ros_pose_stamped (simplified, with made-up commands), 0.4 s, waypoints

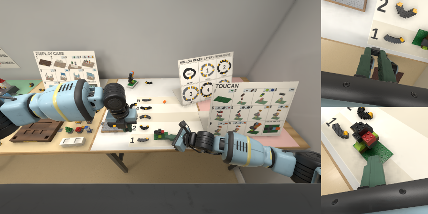R 441 -40 19, 40 69 -60, 86 -51 -1, 0. L 427 154 124, 0 1 -100, 5 -100 -1, 14. Base. Head 0 48. Camera 148 0 589, 67 0 -74, 0 -100 0
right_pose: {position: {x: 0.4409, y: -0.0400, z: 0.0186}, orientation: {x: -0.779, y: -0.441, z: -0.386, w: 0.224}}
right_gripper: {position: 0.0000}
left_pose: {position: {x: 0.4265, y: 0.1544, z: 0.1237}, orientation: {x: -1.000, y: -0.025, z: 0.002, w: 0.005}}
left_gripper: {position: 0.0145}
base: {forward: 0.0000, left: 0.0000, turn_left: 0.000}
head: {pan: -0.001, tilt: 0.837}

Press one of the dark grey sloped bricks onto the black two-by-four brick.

right_pose: {position: {x: 0.4403, y: -0.0406, z: 0.0132}, orientation: {x: -0.783, y: -0.440, z: -0.381, w: 0.221}}
left_pose: {position: {x: 0.4348, y: 0.0526, z: 0.1188}, orientation: {x: -1.000, y: -0.019, z: -0.002, w: 0.002}}
left_gripper: {position: 0.0005}
base: {forward: 0.0002, left: 0.0001, turn_left: 0.000}
